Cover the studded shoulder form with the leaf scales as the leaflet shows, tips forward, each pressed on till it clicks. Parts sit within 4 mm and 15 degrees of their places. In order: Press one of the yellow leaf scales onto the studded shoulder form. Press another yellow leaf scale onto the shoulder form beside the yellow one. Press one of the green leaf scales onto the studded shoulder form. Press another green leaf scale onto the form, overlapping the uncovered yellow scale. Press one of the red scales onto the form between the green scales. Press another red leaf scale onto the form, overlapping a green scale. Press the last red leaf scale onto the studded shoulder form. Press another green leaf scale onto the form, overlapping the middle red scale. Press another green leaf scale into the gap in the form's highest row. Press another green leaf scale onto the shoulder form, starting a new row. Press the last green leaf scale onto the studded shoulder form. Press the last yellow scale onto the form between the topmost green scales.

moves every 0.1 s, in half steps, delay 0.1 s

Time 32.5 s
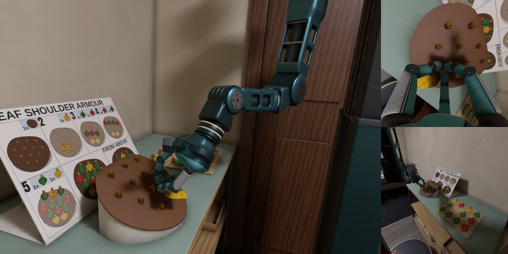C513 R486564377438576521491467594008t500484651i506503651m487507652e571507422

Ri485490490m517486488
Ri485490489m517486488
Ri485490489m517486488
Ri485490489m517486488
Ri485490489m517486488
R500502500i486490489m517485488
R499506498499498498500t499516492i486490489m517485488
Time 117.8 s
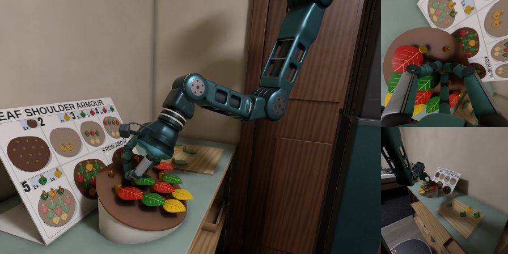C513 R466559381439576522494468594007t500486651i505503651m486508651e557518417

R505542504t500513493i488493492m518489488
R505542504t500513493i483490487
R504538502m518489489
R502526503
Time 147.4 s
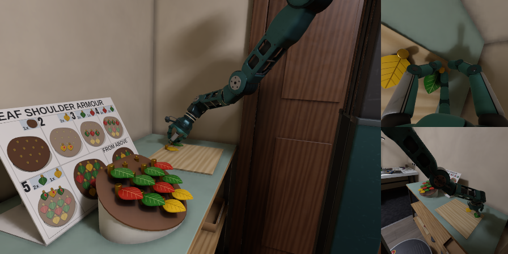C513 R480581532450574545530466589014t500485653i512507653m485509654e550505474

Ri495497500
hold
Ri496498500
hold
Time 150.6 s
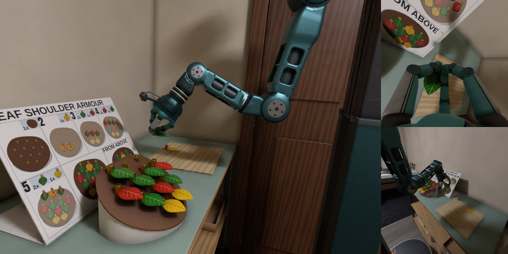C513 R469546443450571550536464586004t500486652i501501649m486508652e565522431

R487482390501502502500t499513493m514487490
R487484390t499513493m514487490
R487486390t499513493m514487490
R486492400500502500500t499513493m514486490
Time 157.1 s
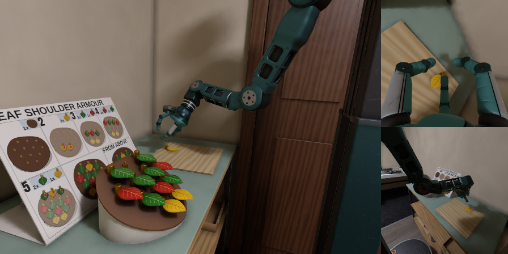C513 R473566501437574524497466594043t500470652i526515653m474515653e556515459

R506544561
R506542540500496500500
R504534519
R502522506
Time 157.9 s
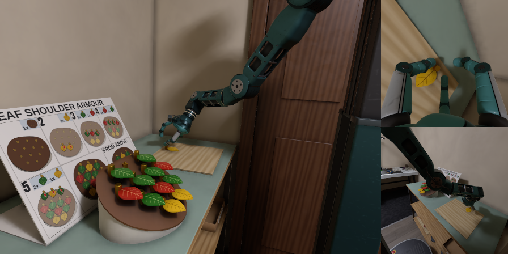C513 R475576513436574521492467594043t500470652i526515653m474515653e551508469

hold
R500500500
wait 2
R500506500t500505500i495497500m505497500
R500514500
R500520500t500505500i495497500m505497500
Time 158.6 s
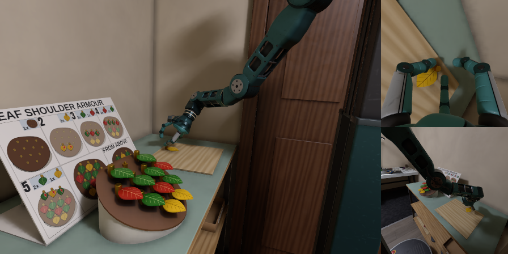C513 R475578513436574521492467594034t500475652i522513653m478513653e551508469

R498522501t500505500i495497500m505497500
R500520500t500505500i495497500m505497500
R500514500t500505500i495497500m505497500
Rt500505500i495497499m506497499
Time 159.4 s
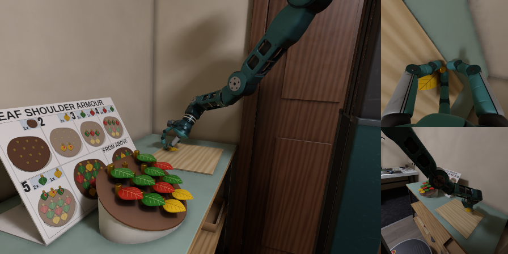C513 R475582513436574521492467594014t500483653i511507653m486508654e549506471

Rt500499499i495497500
hold
Ri495497500
Rt500503499i497498498m504498498
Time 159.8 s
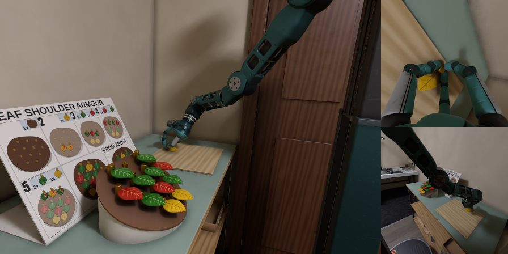C513 R475582513436574521492467594012t500482652i507504653m485509653e549506471

Rt500508497i491495494m510494495
Rt500512495i487492490m515491492
hold
Ri489494492
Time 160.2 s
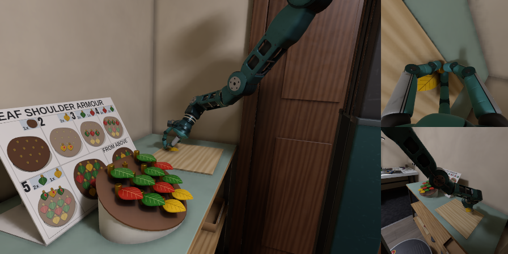C513 R475582513436574521492467594008t500484652i505503651m487507652e549506471

Ri490494493m513493493
R500498500
R500490500
R501480497
R499464488
R498450472
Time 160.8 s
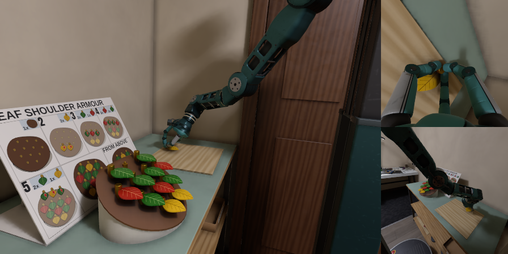C513 R475578512436574521492467594008t500484652i505503651m487507652e551508469

R494444446
R491444424t500512494i489493493m515491492
R489450408t500514493i487492491m517490490
R486454400501500502500t500516492i485491490m518489489
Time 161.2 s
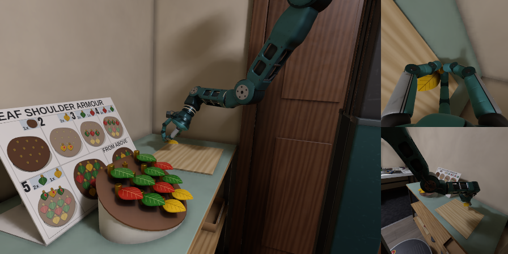C513 R473568501437574521492467594007t500484652i505503651m487507652e556516457

R487460397m518489488
R486464395i486491490m518489488
R487466397499500503500m518489488
R486468395t500513493i489493492m515491490
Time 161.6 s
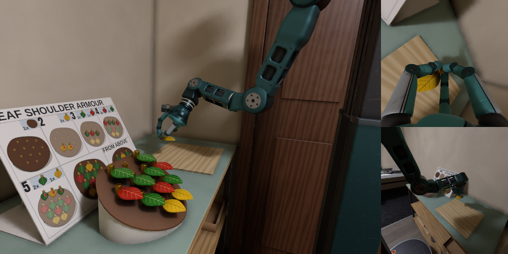C513 R470559477436574522493466594007t500484652i504502651m488507651e561520446

R487470394t500511495i492495495m512492493
R486470395i492495495m512492493
R486470395499500503500i492495495m513492493
R487472394t500511494
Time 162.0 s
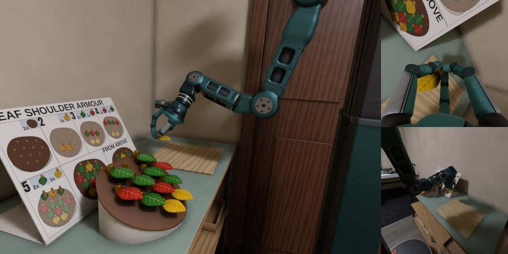C513 R467553455436573522494466594007t500484652i504503651m487507652e564522438

R487474394
R487476394
R486476393499502503500
R486476393
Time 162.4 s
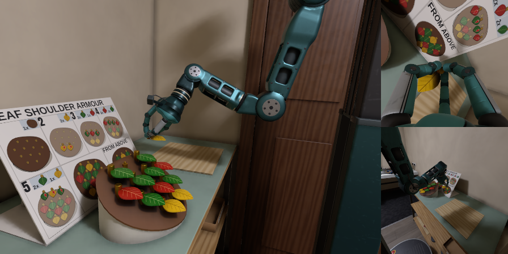C513 R465548433435572523495466594007t500484652i504503651m487507652e564522433

R487478394
R486480393
R486484393
R487486394501500502500
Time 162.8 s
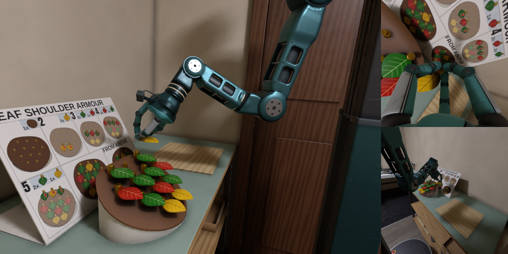C513 R462544414435572523496466594007t500484652i504503651m487507652e559520427

R489492403
R489500415i493495495m513491492
R493510437498500501500
R495518457
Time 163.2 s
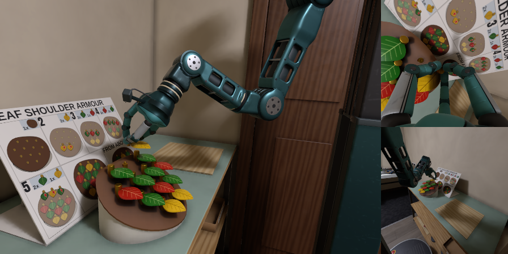C513 R460543395434571524496465593007t500484652i505503651m487507652e555518420

R498522480
R499518491
R499512498
hold
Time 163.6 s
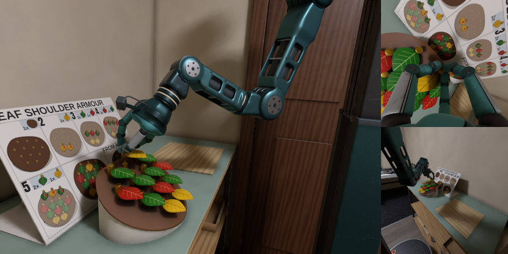C513 R459547391434571524497465594007t500484652i505503651m487507652e555518419

R501500502i493495496m513491492
hold
hold
hold
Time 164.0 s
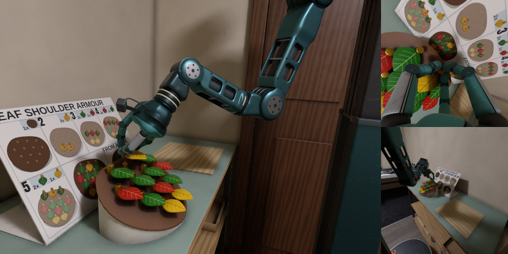C513 R460547391434571524496465594007t500484652i505503651m487507652e555518419

R500508500501500502500
R500518500503502505500i493495496m513491492
R503522501i494495496m513491492
R503520501i494495496m513491492
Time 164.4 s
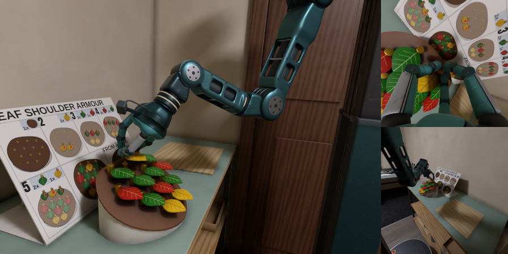C513 R460550391433569525498464593008t500484652i505503652m487507652e557519420

R500514500i494495496m513491492
R500514500i494495496m513491492
R500518500i494495496m513491492
R501526502i494495496m513491492
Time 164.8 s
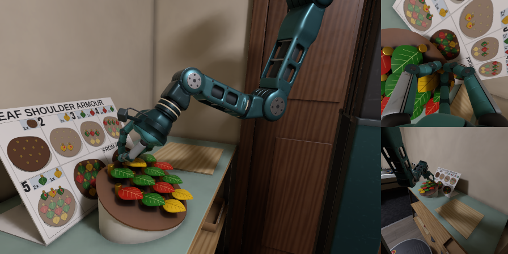C513 R459553391432569525498464593007t500484651i505503652m487507652e557519420

R504534502t500512494i492494495m514490491
R507542503t500513493i490493493m516489490
R507542503t500513494i483490488m517490490
R504536502t500514494i482490487m518490489
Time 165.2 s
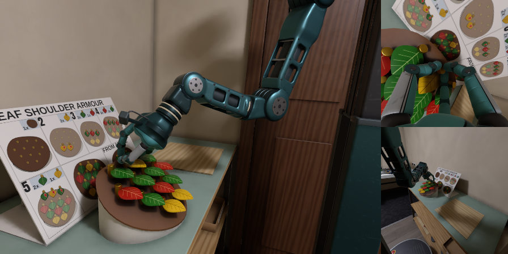C513 R460553391430567525499464593008t500484651i506503651m488507651e558519420

R504524502t500514493
R503512501
R501502502
R503494501
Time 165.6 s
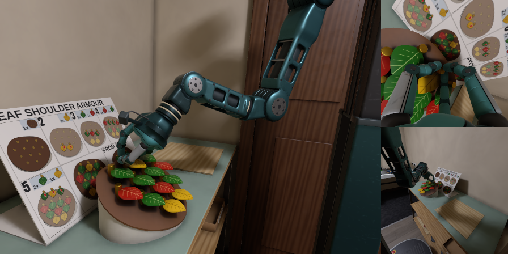C513 R459553391432568525498464593007t500484651i505503651m488507651e557519420

R503494501
R503494501
hold
hold
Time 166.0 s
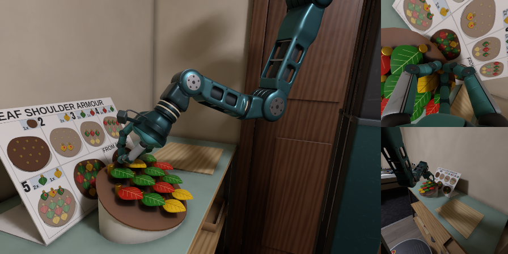C513 R459553391433569525498464593007t500484651i504502650m488507651e557519420

R502496499t500508497i492495495m510494495
R502498499t500500499i500500501m501500500
Rt500499500i501500500m499500500
R500494500t500499499i501501499m499501499
R500488500t500499500i502501499m499501499
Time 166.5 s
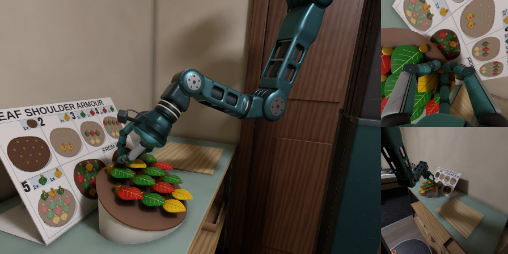C513 R460552391433569525498464593011t500482652i505503651m486508652e557519420

R501478502t500498500i503501500m498501500
R505464507500502500500t500491500i512507501m492504500
R511452516500504500500t500488501i518510502m490506501
R522452536500508500500t500491501
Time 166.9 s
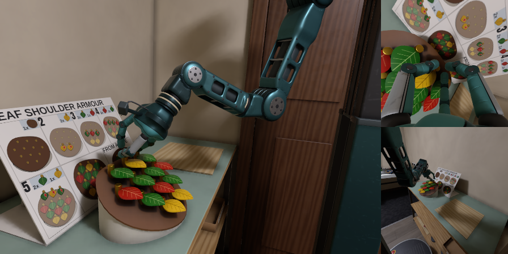C513 R461545392433569526499464593028t500474652i515509651m479512652e557519420

R534460556500512500500t500497501i510506501
R546472573500518500500
R554478584502520499500
R557486592502522499500
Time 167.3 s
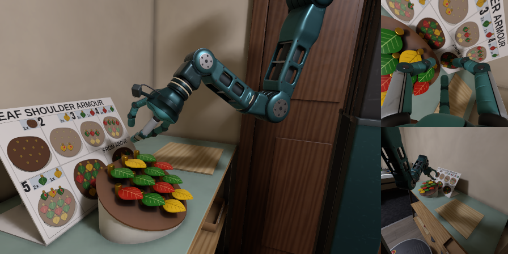C513 R469539406436569533509464593041t500470653i525514652m475514652e563521424

R557492592500522500500
R555498586500522500500
R549500578502520499500
R540504565502516499500
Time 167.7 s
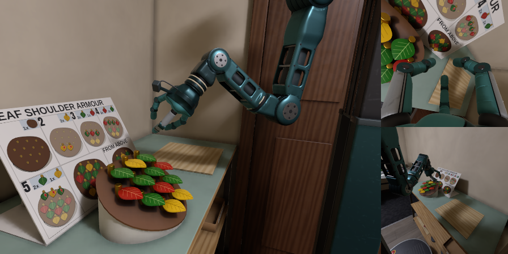C513 R481538424442570542522464591041t500471653i525514652m475514652e574523430

R530508550502512499500
R520510532500508500500
R511510519
hold
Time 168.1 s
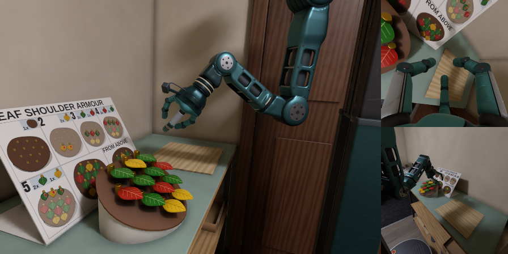C513 R486539432444570545528464589041t500471653i525514652m475514652e580524431

R501502502
hold
hold
hold
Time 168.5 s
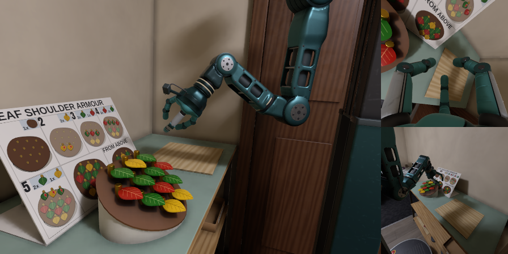C513 R486540432444570545528464589041t500471653i525514652m475514652e580524431

hold
hold
hold
hold
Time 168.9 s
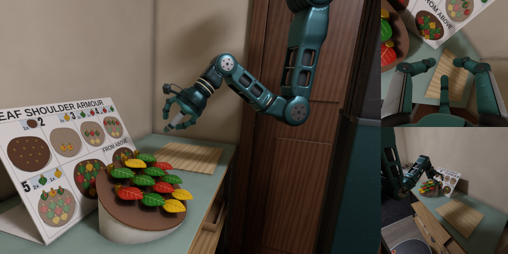C513 R486540432444570545528464589041t500471653i525514652m475514652e580524431

done
